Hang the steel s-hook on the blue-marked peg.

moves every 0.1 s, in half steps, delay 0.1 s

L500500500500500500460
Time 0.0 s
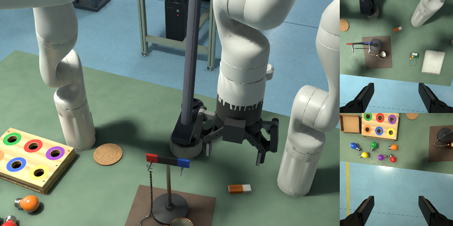C542 R393644375500600500596500472085e449573430 L527644379500600500596500472086e585557432

L489504507500500500460
L472512520500500500460
L451522535500498500460
L438528547500498500474
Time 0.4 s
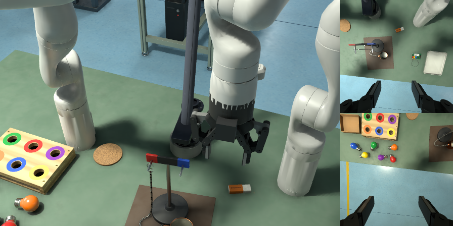C542 R393644375500600500596500472085e449573430 L522646383500600500596500472045e583557431

L429532553500498500500
L427534554
L427536554500498500500
L428538551
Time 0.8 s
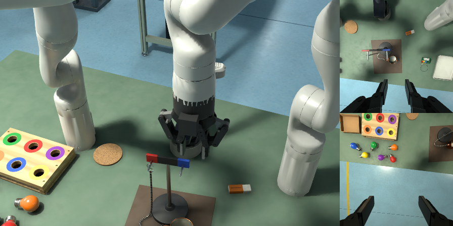C542 R393644375500600500596500472085e449573430 L508653393501600500596499474037e578557426

L430542551500498502500
L432546550
L437550545499498502500
L447552536
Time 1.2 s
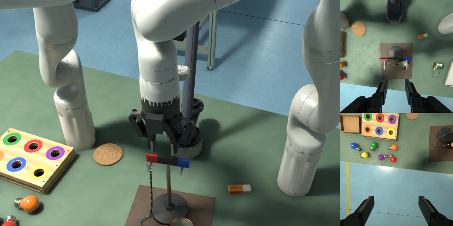C542 R393644375500600500596500472085e449573430 L492663404501600500597499475037e567559420

L465548525500498502500
L481540513
L491526506
L499512502
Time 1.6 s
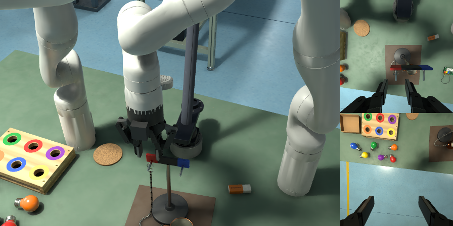C542 R393644375500600500596500472085e449573430 L486673409500600500597500477037e557562416

hold
hold
hold
hold
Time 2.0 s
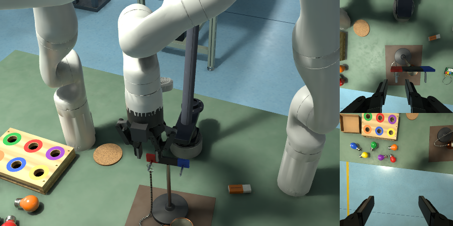C542 R393644375500600500596500472085e449573430 L485673409500600500597500476037e557562416

L500516498
L500536498
L502548500
L500544500
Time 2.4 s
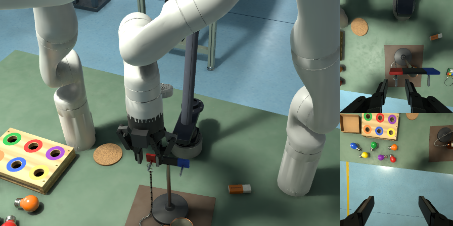C542 R393644375500600500596500472085e449573430 L485680409500600500597500477037e555563415

L500536500
L500522500
L500510502
hold
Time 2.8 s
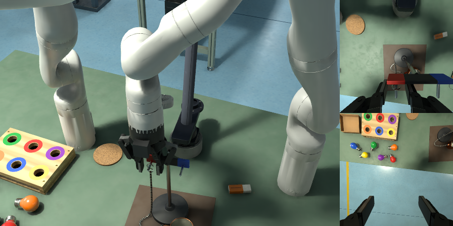C542 R393644375500600500596500472085e449573430 L486685409500600500597500477037e552564414

hold
L500498500500500500475
hold
L500500498
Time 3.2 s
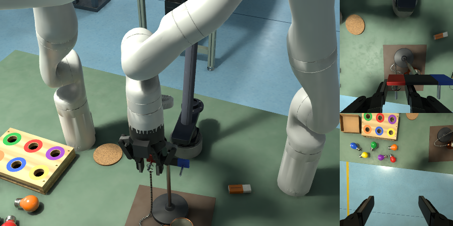C542 R393644375500600500596500472085e449573430 L486685409500600500597500476029e552564414

hold
hold
hold
L500500500500500500495
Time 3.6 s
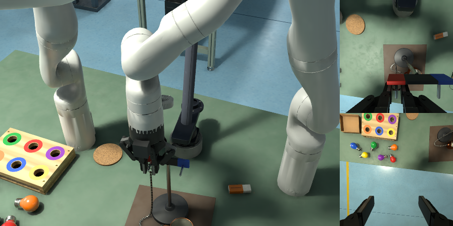C542 R393644375500600500596500472085e449573430 L485685409500600500597500477015e552564414

hold
L500496498
L498494490
L495492481
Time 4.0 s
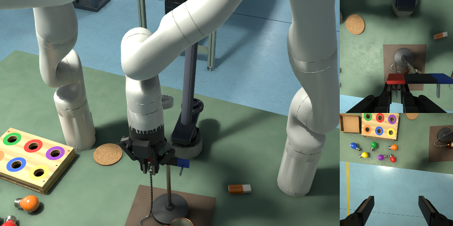C542 R393644375500600500596500472085e449573430 L485685409500600500597500476015e552564414

L493496473
L495500470
L502500468
L515498471
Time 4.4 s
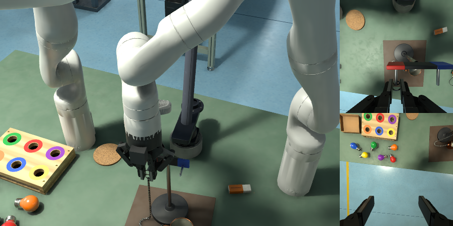C542 R393644375500600500596500472085e449573430 L485684402500600500597500476015e552564411

L533500475
L552500478
L562500484
L559500489
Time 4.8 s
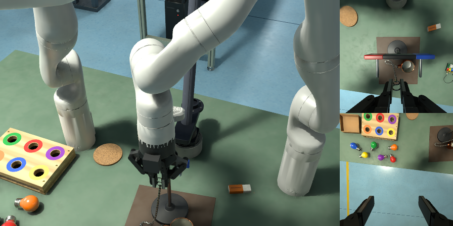C542 R393644375500600500596500472085e449573430 L493684397500600500597500477015e557563411

L546500494
L529500501
L516498506
hold
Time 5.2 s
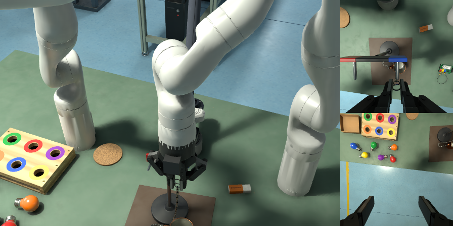C542 R393644375500600500596500472085e449573430 L502684397500600500597501476015e565560415

hold
hold
hold
hold
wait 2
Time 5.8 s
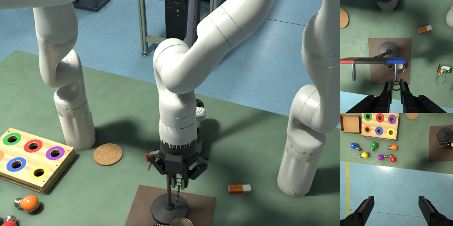C542 R393644375500600500596500472085e449573430 L502684397500600500597500477015e565560415

hold
L502500510
L505500521
L507500527
L507502527
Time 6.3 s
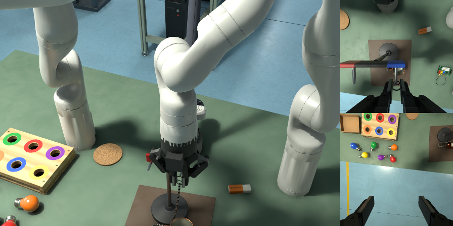C542 R393644375500600500596500472085e449573430 L503684400500600500597500476015e567560417

L506502523
L504504517
L502504510
L501504504
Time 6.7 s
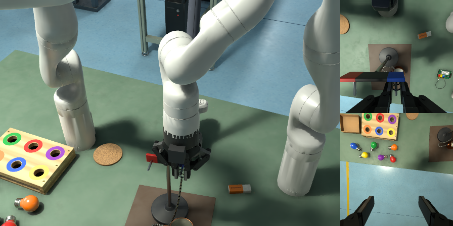C542 R393644375500600500596500472085e449573430 L504684404500600500597500477015e567559418

hold
L500502500
hold
hold
L500500500500500500521
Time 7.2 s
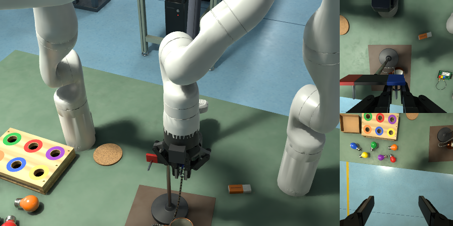C542 R393644375500600500596500472085e449573430 L504685405500600500597500476015e567559418

hold
hold
hold
L500496500
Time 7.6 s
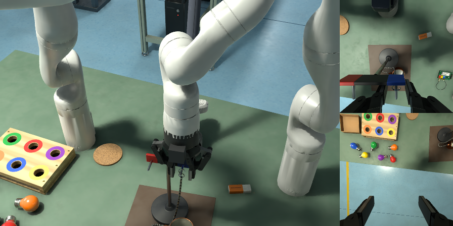C542 R393644375500600500596500472085e449573430 L504685405500600500597500477036e567559418

L500478500
L500454500
L500426498
L500406500
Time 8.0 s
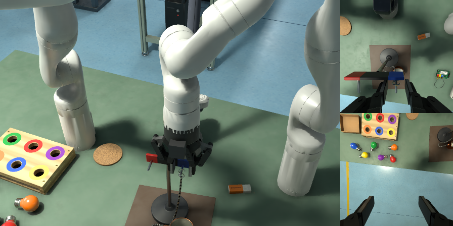C542 R393644375500600500596500472085e449573430 L504680405499600500597501476036e570559420

L498402500
L500416500
L500452500
L500484500
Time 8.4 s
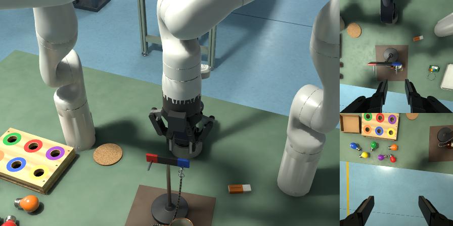C542 R393644375500600500596500472085e449573430 L504660405499600500597501476036e577557426

hold
hold
hold
hold
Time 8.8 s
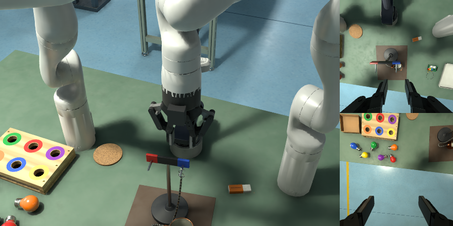C542 R393644375500600500596500472085e449573430 L504658405500600500597500477036e577557426

hold
hold
hold
hold
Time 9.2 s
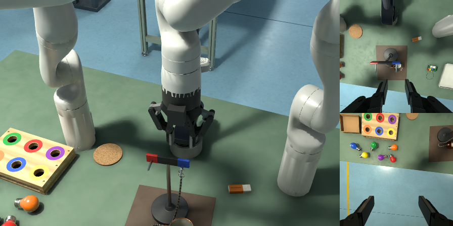C542 R393644375500600500596500472085e449573430 L504658405500600500597500476036e577557426

hold
hold
hold
hold
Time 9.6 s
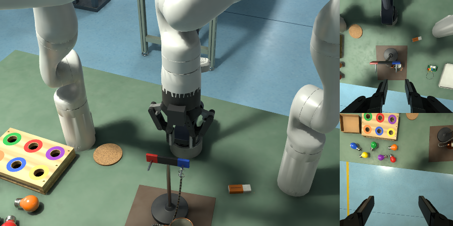C542 R393644375500600500596500472085e449573430 L504658405500600500597500476036e577557426

done
